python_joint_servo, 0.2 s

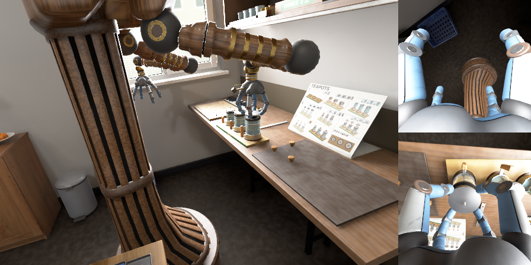R joints 36 74 -97 108 72 -88 39, 615 -77 173, 0 0 -100, 83 56 0, 76, tips 0 -48 178, 48 0 178, 0 48 178, -48 0 178. L joints 8 68 92 121 -69 -100 56, 267 687 209, 0 0 -100, 100 7 0, 195, tips 0 110 179, 110 0 179, 0 -110 179, -110 0 179. Torso joints 392. Base. Camera -200 -908 570, 45 80 -39, 84 -52 -12
right.servo_j([0.631, 1.297, -1.697, 1.885, 1.265, -1.536, 0.678])
right.gripper.move(0.076)
right.move_thumb(0.000, -0.048, 0.178)
right.move_index(0.048, 0.000, 0.178)
right.move_middle(0.000, 0.048, 0.178)
right.move_ring(-0.048, 0.000, 0.178)
left.servo_j([0.139, 1.183, 1.611, 2.118, -1.210, -1.737, 0.982])
left.gripper.move(0.195)
left.move_thumb(0.000, 0.110, 0.179)
left.move_index(0.110, 0.000, 0.179)
left.move_middle(0.000, -0.110, 0.179)
left.move_ring(-0.110, 0.000, 0.179)
torso.move(0.392)
base.move(0.000, 0.000, 0.000)

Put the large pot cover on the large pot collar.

right.servo_j([0.634, 1.297, -1.698, 1.886, 1.264, -1.535, 0.677])
right.gripper.move(0.061)
right.move_thumb(0.000, -0.042, 0.177)
right.move_index(0.037, 0.000, 0.175)
right.move_middle(0.000, 0.037, 0.175)
right.move_ring(-0.037, 0.000, 0.175)
